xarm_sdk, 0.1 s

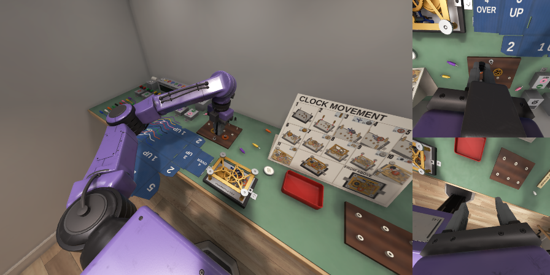R 370 -246 315, 0 0 -100, 46 -89 0, 62. L 520 231 119, 1 1 -100, 21 98 1, 12. Base. Head 32 46. Camera 118 43 537, 58 37 -72, 53 -85 0
right.set_servo_cartesian([370.2, -246.4, 315.1, 180.0, -0.2, 27.4])
right.set_gripper_position(559)
left.set_servo_cartesian([519.5, 231.0, 118.8, 179.5, 0.7, 167.9])
left.set_gripper_position(109)
base.move(0.0, 0.0, 0.0)
head.move(32.1, 46.4)

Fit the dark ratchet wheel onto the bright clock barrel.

right.set_servo_cartesian([370.2, -246.7, 315.0, 179.9, -0.2, 27.4])
left.set_servo_cartesian([454.4, 182.8, 113.7, 179.9, 0.0, 167.9])
left.set_gripper_position(0)
